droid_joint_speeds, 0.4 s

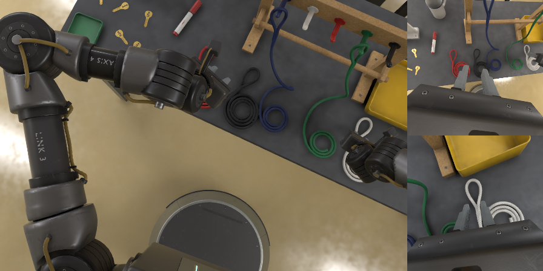R joints 77 30 -123 95 -43 -42 -16, 561 -264 906, 47 -11 -87, -24 -97 0, 24. L joints 97 37 -97 126 -71 -25 -26, 527 170 1164, 47 -21 -86, -39 -92 0, 30. Torso joints 916. Camera 276 108 2081, 12 5 -99, 34 -94 -1

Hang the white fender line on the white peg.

[-0.11, -0.05, -0.02, -0.16, 0.13, 0.00, -0.09, 0.78, 0.00, 0.00, 0.00, 0.00, 0.00, 0.00, 0.00, 0.72, 0.000]
